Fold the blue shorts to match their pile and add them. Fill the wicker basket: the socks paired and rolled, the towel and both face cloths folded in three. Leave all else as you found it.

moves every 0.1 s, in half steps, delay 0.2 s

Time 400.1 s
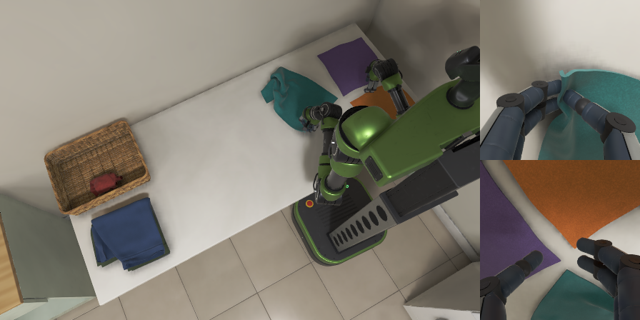C569 R643854484500600502495502400039t500472645i512527647m488527647e683829396 L572875439500600500418500557000t500512645i512496646m488495647e579828344

R432516494502478502500
R434516494502476500500
R434518492502472500500
R436526492502470502500
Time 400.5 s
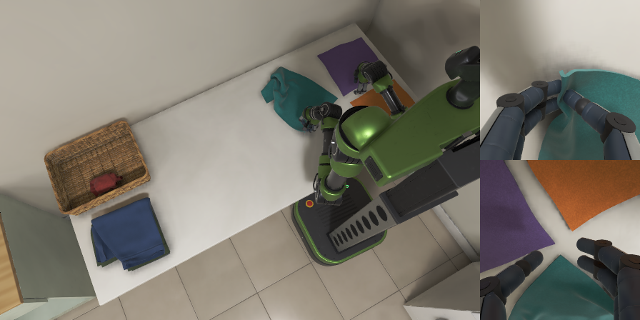C569 R630856484500600503508503400039t500472645i512527647m488527647e681829399 L572875439500600500418500557000t500512645i512496646m488495647e579828344

R438532493502468502500
R442540491504466502500
R446542491504468502500
R454542491504472502500
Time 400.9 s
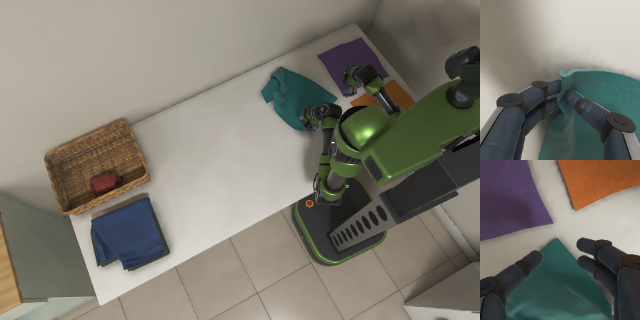C569 R618861483499600504526504403039t500472645i512527647m488527647e679829402 L572875439500600500418500557000t500512645i512496646m488495647e579828344

R462536492502476502500
R470530492502480502500
R480522495502486502500
R488512495
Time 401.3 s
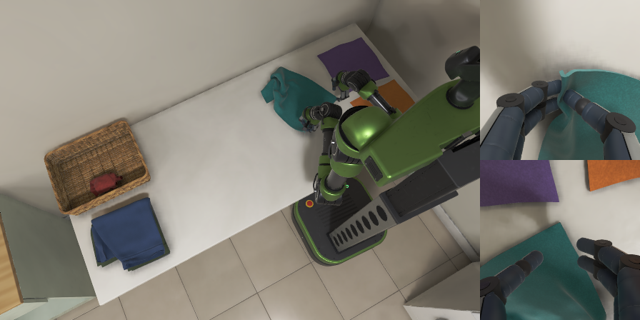C569 R609868482498600506543506410039t500472645i512527647m488527647e678829402 L572875439500600500418500557000t500512645i512496646m488495647e579828344

R496504498500496502500
hold
hold
hold
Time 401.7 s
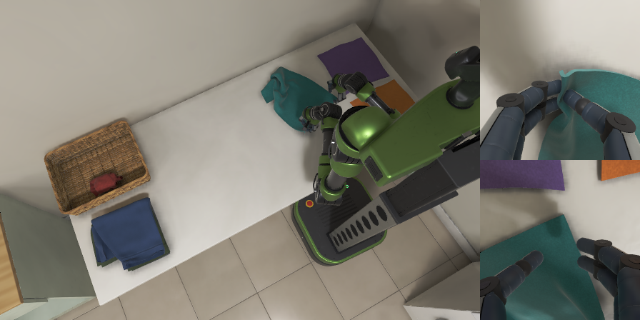C569 R607871481497600506549507413039t500472645i512527647m488527647e678829402 L572875439500600500418500557000t500512645i512496646m488495647e579828344

R504512500500498500500
R506526502500494500500
R510538505500492500500
R510542505500490500500
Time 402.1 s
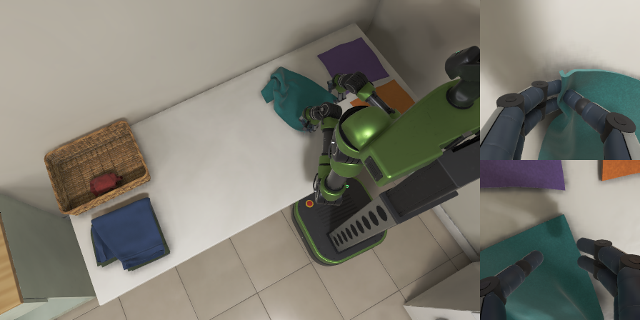C569 R607872481496600506549507413039t500472645i512527647m488527647e678829402 L572875439500600500418500557000t500512645i512496646m488495647e579828344

R510542505502490500500
R508538504502492500500
R506526502500494500500
hold
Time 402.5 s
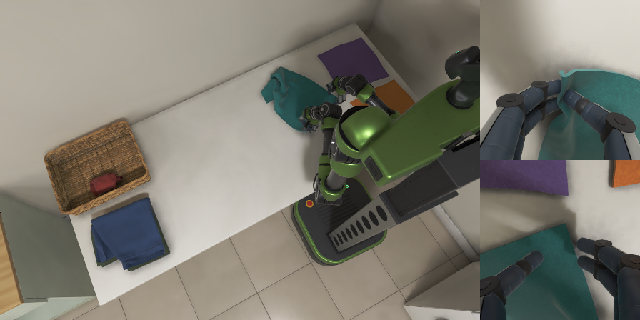C569 R608879482496600506554507416039t500472645i512527647m488527647e679829402 L572875439500600500418500557000t500512645i512496646m488495647e579828344

hold
hold
R502504500t500504500i500496500m500496500
R500504502t500505500i500495500m500495500
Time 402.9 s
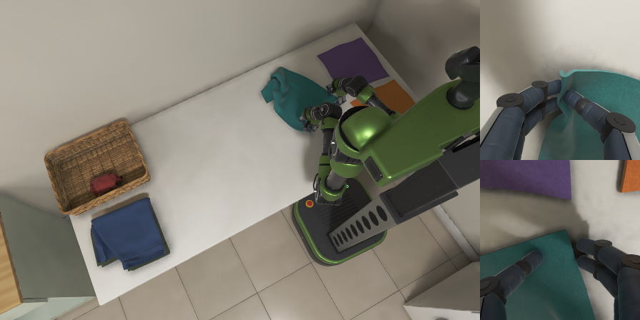C569 R609882483496600505556507418039t500472645i512527646m488527647e679829402 L572875439500600500418500557000t500512645i512496646m488495647e579828344

hold
R498504504t500505500i500496500m500495500
R498504504t500505500i500496500m500495500
R498504504t500505500i500496500
